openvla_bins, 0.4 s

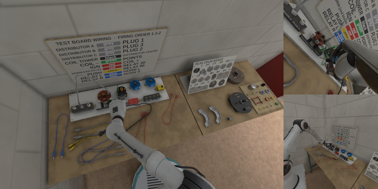R -153 101 921, 16 11 98, -33 -93 15, 0, tips 23 52 154, 26 80 157, 9 64 89, -15 61 80, -31 60 73. Base. Camera 989, 11 -43 -89

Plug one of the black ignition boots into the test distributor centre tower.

95 94 103 172 165 56 0 128 128 128 128 128 128 128 128 128 128 128 128 128 128 128 128 128 128
